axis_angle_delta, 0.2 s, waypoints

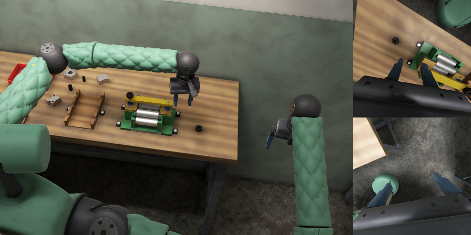R 510 -715 235, 0 0 -100, 0 -100 0, 110. L 691 -315 151, -1 1 -100, -35 93 1, 46. Base. Camera -305 -482 1228, 64 12 -76, 25 -97 6

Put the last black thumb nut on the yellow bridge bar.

right position: 0.0 0.0 0.0; rotation: -0.61 -0.77 0.17 0.1
left position: 0.4 -7.3 -5.9; rotation: -0.01 -0.01 1.00 42.0
base: 0.0 0.0 0.0
